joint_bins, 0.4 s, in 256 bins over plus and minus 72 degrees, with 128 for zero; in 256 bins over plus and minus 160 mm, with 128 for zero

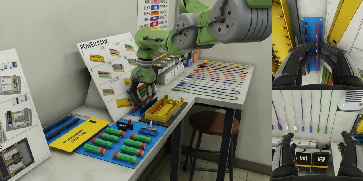R joints 52 -26 90 41 131 132 -10, 327 -514 144, 0 0 -100, 0 100 0, 126, tips 18 -74 147, 18 74 147, -18 74 147, -18 -75 146. L joints -49 15 48 22 147 98 13, 435 -189 21, 7 -1 -100, 99 -11 7, 8, tips 18 12 146, 18 -12 147, -18 -12 146, -18 10 146. Torso joints 761. Base. Camera 127 829 420, 29 -90 -31, -95 -32 3

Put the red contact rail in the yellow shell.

128 128 128 128 128 128 128 255 128 128 128 128 128 128 128 128 128 128 128 128 128 128 128 128 128 128 128 3 128 125 128 128 132 128 128 131 128 128 124 128 128 128 128 128
